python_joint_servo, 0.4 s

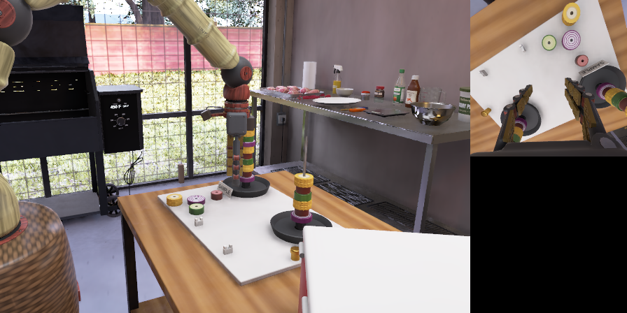R joints -5 24 21 88 0 48 33, 641 51 127, -1 0 -100, 47 88 0, 75. Torso joints 304. Camera 117 -834 487, 49 82 -29, 86 -51 1
arm.servo_j([-0.081, 0.412, 0.361, 1.538, 0.002, 0.833, 0.573])
arm.gripper.move(0.075)
torso.move(0.304)

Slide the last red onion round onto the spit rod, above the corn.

arm.servo_j([-0.194, 0.376, 0.410, 1.611, 0.006, 0.743, 0.298])
